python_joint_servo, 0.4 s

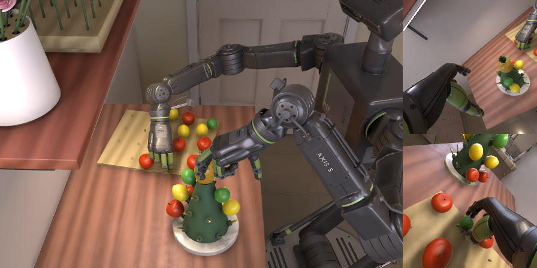R joints 75 26 -76 59 106 -68 -60, 583 -101 39, 1 0 -100, 9 100 0, 39, tips 15 19 124, 24 73 125, 6 73 125, -10 40 66, -22 39 60. L joints 102 57 -57 100 87 -99 26, 471 280 362, 0 0 -100, -96 26 0, 96, tips 15 11 123, 24 -105 124, 6 -105 125, -10 -40 66, -21 -39 60. Torso joints 406. Base. Camera 623 878 1015, -11 -74 -66, -99 17 -2
right.servo_j([1.317, 0.461, -1.334, 1.037, 1.853, -1.187, -1.048])
right.gripper.move(0.039)
right.move_thumb(0.015, 0.019, 0.124)
right.move_index(0.024, 0.073, 0.125)
right.move_middle(0.006, 0.073, 0.125)
right.move_ring(-0.010, 0.040, 0.066)
right.move_little(-0.022, 0.039, 0.060)
left.servo_j([1.780, 1.002, -0.991, 1.740, 1.512, -1.724, 0.459])
left.gripper.move(0.096)
left.move_thumb(0.015, 0.011, 0.123)
left.move_index(0.024, -0.105, 0.124)
left.move_middle(0.006, -0.105, 0.125)
left.move_ring(-0.010, -0.040, 0.066)
left.move_little(-0.021, -0.039, 0.060)
torso.move(0.406)
base.move(0.000, 0.000, 0.000)

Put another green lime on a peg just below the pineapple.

right.servo_j([1.308, 0.460, -1.333, 1.035, 1.850, -1.182, -1.053])
right.gripper.move(0.026)
right.move_thumb(0.015, 0.025, 0.124)
right.move_index(0.024, 0.065, 0.125)
right.move_middle(0.006, 0.065, 0.125)
right.move_little(-0.021, 0.039, 0.059)
left.move_thumb(0.015, 0.012, 0.123)
left.move_index(0.024, -0.106, 0.124)
